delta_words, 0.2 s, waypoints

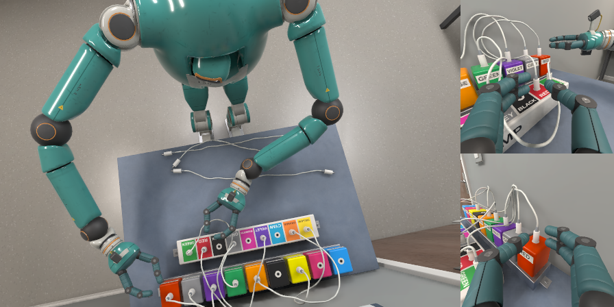R -217 846 -151, 76 2 -65, -64 -15 -75, 24, tips 0 -21 145, 12 20 146, -12 20 147. L -56 900 -9, -52 0 -85, -85 10 52, 22, tips 0 20 145, 12 -18 146, -12 -19 146. Base. Camera 992, 0 97 26, 100 0 0

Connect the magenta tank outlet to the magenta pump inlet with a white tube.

R left 13 up 16 away 19 tipnear 2 cw 1 tipleft 6 close 1t500499500i500501500m500500500 L right 18 up 16 away 23 cw 6 tipright 2 close 11t500496499i500502499m500503500 B500500500
